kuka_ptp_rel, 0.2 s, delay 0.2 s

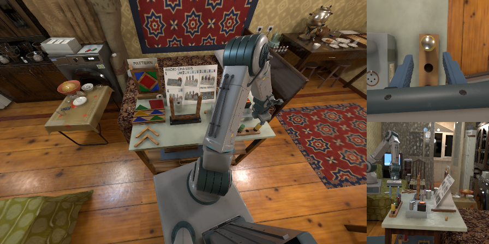R joints 30 37 -37 115 22 15 19, 280 -486 147, -5 -42 -91, -99 12 0, 45. Torso joints 545. Base. Camera -7 126 767, 56 -19 -81, -33 -95 0

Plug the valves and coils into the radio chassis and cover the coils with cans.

PTP_REL {A1 0.14, A2 0.10, A3 0.11, A4 -0.17, A5 0.05, A6 0.13, A7 -0.02}
